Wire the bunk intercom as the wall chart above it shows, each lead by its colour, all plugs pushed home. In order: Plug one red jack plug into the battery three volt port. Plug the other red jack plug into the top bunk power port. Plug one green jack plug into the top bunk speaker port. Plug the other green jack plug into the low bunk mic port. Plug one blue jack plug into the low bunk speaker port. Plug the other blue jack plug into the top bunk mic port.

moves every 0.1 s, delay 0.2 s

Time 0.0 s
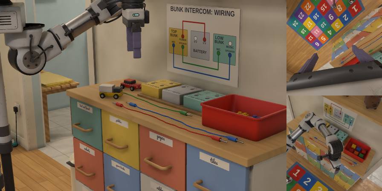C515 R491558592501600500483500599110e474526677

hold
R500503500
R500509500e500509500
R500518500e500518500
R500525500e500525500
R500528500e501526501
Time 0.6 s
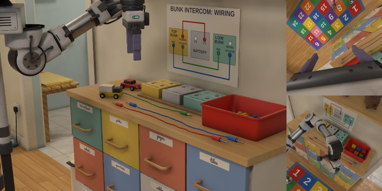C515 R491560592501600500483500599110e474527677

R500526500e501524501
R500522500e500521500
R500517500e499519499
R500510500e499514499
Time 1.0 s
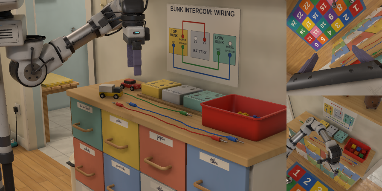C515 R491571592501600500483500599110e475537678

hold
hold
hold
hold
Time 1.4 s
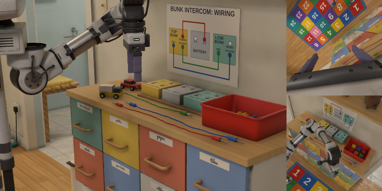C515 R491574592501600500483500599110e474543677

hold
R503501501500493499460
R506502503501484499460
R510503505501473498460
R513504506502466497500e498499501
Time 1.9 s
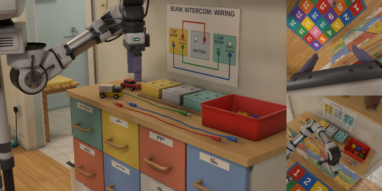C515 R491574591501600500483500599110e474542677

R515505506502463496500e500500499
R515506506503463497460e499497498
R514505507503462497460e501499496
R513504506503462498460e502500495
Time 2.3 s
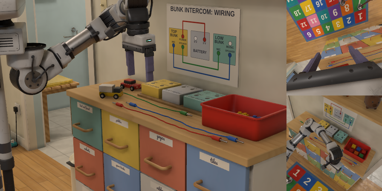C515 R496576594504600503441500581083e473541678

R514505506503462498460e500495493
R514505506504462499460e502497492
R514506506504462499500e506504492
R514507506504462500500e505502491
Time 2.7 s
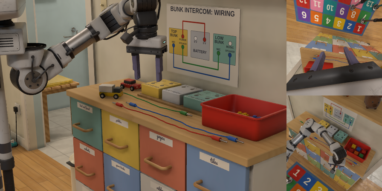C515 R502578596504599509408500540053e473539676

R514506505504462500500e501496491
R513505505504462500500
R514506505504462501500
R514506505504462502500
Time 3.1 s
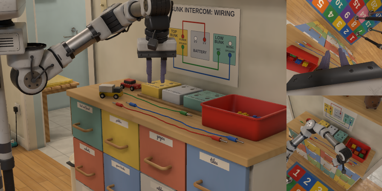C515 R507580599497599515401499487028e474539672

R515506504504462502500
R514506504503463502500
R514507504503463502500e508513498
R515508505502462503500e509516500
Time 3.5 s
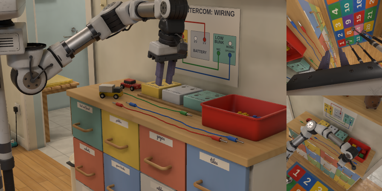C515 R512582600488598517418499443028e475538668

R516509504502462504500e507512499
R515508504501462504500
R515507503501462503500
R516508504501462503500
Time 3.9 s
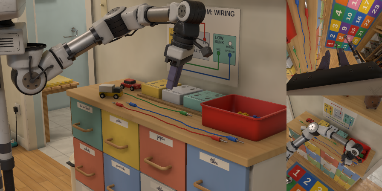C515 R519586602475596509464499407028e478543667

R516508504500462504500
R516509504499462504500
R517510505499462503500e500510515
R517510504499462503500e500514518
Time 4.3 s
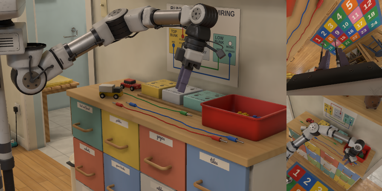C515 R525589603469595495517500401028e478544669

R517510504498462503500e498513520
R517511505497462503500e498514522
R518511505497462502500e495511523
R519512505497462502500e492507523
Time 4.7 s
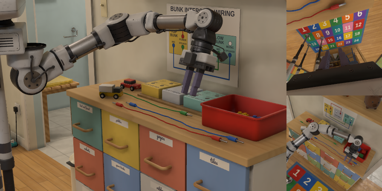C515 R531592605471593479560500420028e478549675

R518513505497462502500e491507523
R518514506496462501500e491509524
R519515506496462500500e489504522
R519516506496462500500e487498519
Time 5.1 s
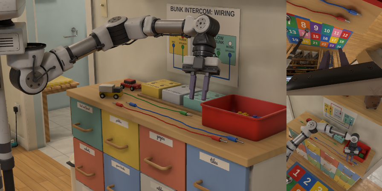C515 R540598607486591461595500467028e475553685

R520518506497462500500
R521522508497462499500
R522530508497462498500
R521539509497465498500
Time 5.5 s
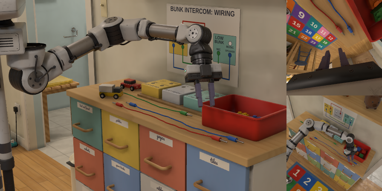C515 R548604609509589455598500520028e471553692

R516540506498477499500
R510535504499490500500
R504522501
hold
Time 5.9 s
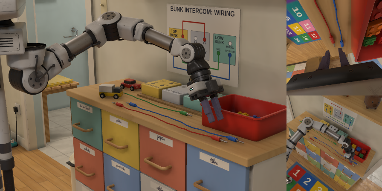C515 R556618612530587460579500561028e469549692

hold
hold
hold
hold
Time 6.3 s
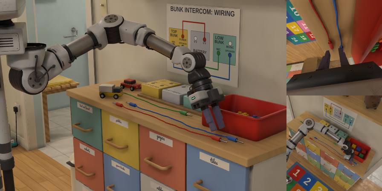C515 R557624612531587461578500562028e470551692

hold
R498502499
R497505497500500499500
R496508497
R497510497
R498513499
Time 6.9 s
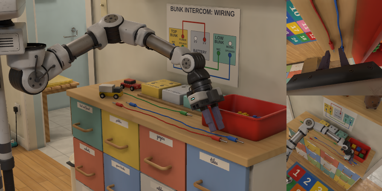C515 R556624612531587461578500562028e470551692

R500514500
R500511500
R500507500
R500504500
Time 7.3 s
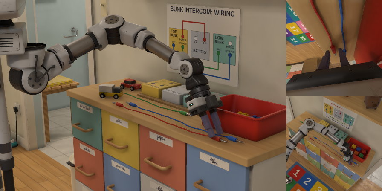C515 R555629611531586461578500562028e471552692

hold
hold
R500500500500500500472
hold
hold
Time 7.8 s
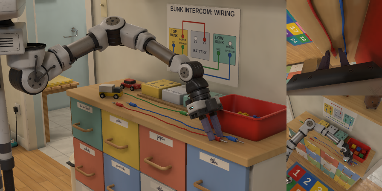C515 R555631611532586461578500562028e471553692

hold
hold
hold
hold
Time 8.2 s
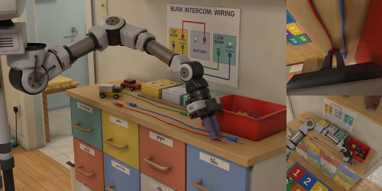C515 R555631611532586461578500562013e471553692

hold
R500486502
R499471506501501501500
R497455520503504502500
R495449534506508505500
R493450548512515508500e491493508
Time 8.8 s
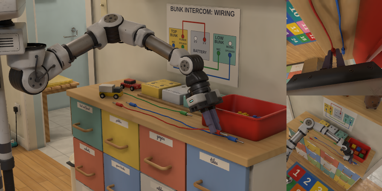C515 R555624613531587461579500561013e470551692

R491458556518522511500e502507503
R491469561523526512500e509515498
R491476562525527511500e511509491
R491481561527527509500e506495488
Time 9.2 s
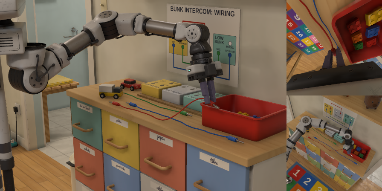C515 R552605633513596474591499542013e466548696

R491484560528528506500e499486491
R492488560529528503500e494490501
R492491560529527500500e488492510
R493494559528527497500e481497521
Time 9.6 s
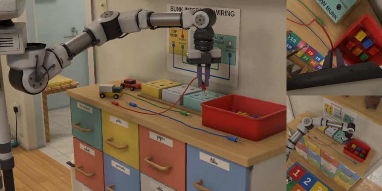C515 R549598657500600508600499505013e468548692

R494496559527528495500e475501529
R495498560527527493500e467505537
R495499561526527490500e462514543
R495501561524527487500e453525549
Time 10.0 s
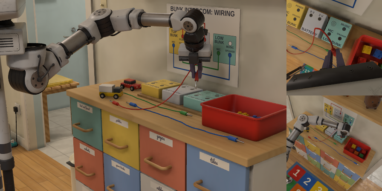C515 R547595681515589542594500467013e461546700

R497504562523527485500e443525548
R499510564521526483500
R500515562518523484500
R501520549511516488500
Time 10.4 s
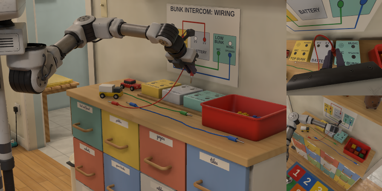C515 R546596702545569556578500438013e443554719

R504521532505509494500
R504515516
hold
hold
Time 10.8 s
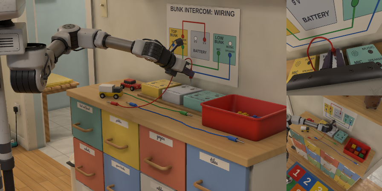C515 R547603723569550553561501420013e424563729

hold
hold
hold
hold
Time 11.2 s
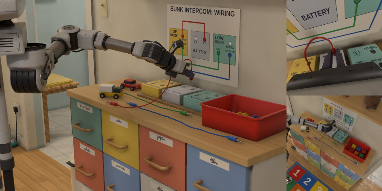C515 R547604724569550553561501420013e424564729

hold
hold
hold
R502502500500500499500
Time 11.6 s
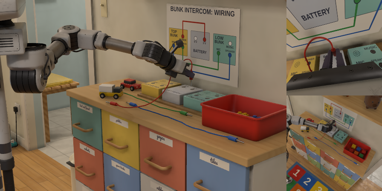C515 R547604723569550553561500421013e424564729

R504504500
R504505500500500499500
R502504500
R500503500
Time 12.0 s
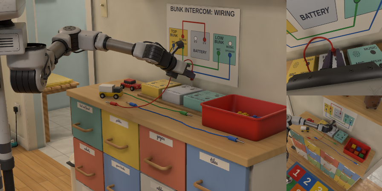C515 R548605723569549553561500421013e425565729

R499503500
R499505500
R500506500
R500506500
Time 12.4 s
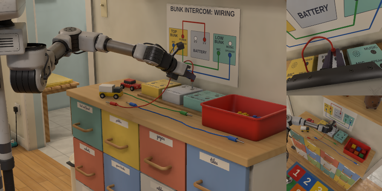C515 R548606723569549553561500421013e425566730

R500504500
hold
R500501500
hold
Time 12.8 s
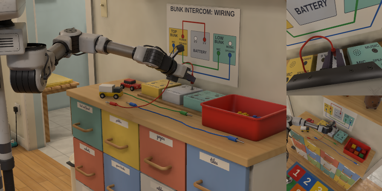C515 R548608723569549553561500421013e425567730

hold
hold
R500504499
R500509499e502502500
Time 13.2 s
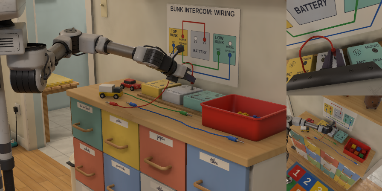C515 R548609723569549553561500421013e425568730

R500515499e503505500
R500520499
R501523500
R501524500
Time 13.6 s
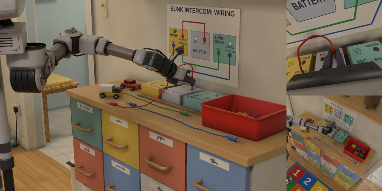C515 R548612723570548553561500421013e426568730

R501520500499500502500
R500514499
R500507499
R500500499
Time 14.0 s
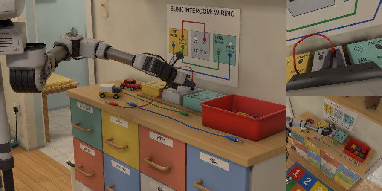C515 R548614723570547554561500421013e426572730

R500498499
hold
R500498499
hold
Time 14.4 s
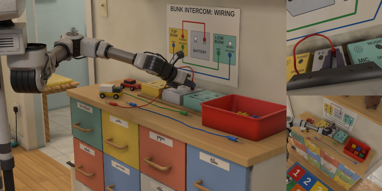C515 R548614724569548553561500421013e426571730

hold
R500500500
hold
hold
hold
R500500500500500500515
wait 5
